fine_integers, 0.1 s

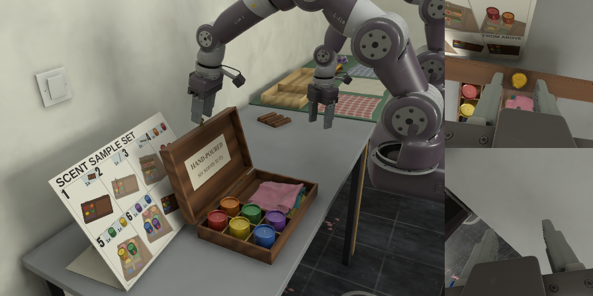R 348 -151 163, 1 2 -100, 87 -49 0, 61. L 576 198 280, 25 -1 -97, 0 -100 1, 42. Base. Camera 14 968 650, 49 -75 -45, -85 -52 -6
34838,-15092,16329,-27092,-15750,-316,6115,57582,19837,28019,31064,3,4004,4245,0,0,0

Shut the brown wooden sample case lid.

34839,-15093,16328,-27088,-15749,-317,6115,57935,19850,26828,31060,-17,4069,4245,4,-24,-1
